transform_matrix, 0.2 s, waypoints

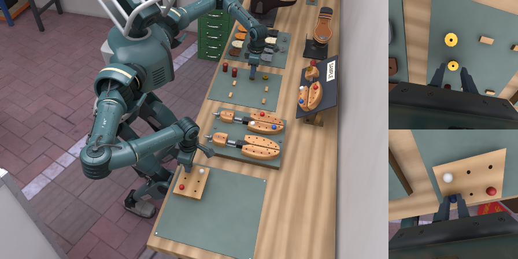R 332 -293 30, 0 0 -100, 5 -100 0, 18. L 433 307 42, 0 0 -100, 5 -100 0, 37. Base. Camera 605 -991 1058, -23 63 -74, 94 33 -1
right matrix: 0.998 0.055 -0.002 0.332 0.055 -0.998 0.003 -0.293 -0.002 -0.003 -1.000 0.030; gripper: 0.018
left matrix: 0.999 0.052 0.005 0.433 0.052 -0.999 -0.001 0.307 0.005 0.001 -1.000 0.042; gripper: 0.037
base: 0.000 0.000 0.000

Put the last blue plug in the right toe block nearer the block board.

right matrix: 0.998 0.055 -0.001 0.332 0.055 -0.998 0.002 -0.293 -0.001 -0.003 -1.000 0.032; gripper: 0.000
